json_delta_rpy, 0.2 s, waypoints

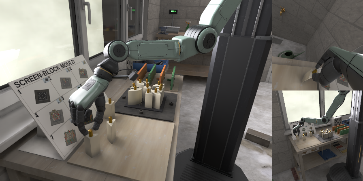R 672 -327 119, 3 0 -100, 98 -21 3, 9, tips 20 36 148, 21 76 150, 8 52 89, -13 49 80. Base. Camera 1012 54 466, -78 -48 -40, -53 84 2

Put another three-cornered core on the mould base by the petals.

{"arm": {"position": {"x": -0.5, "y": -0.5, "z": -8.8}, "rotation": {"roll": -0.2, "pitch": -0.2, "yaw": -0.1}, "grip": 0.02, "thumb": {"thumb_x": 0.0, "thumb_y": 3.9, "thumb_z": 0.0}, "index": {"index_x": 1.0, "index_y": -5.0, "index_z": 0.0}, "middle": {"middle_x": -0.1, "middle_y": -0.3, "middle_z": -0.5}, "ring": {"ring_x": 0.0, "ring_y": 0.0, "ring_z": 0.1}}, "base": {"forward": 0.1, "left": 0.1, "turn_left": 0.0}}
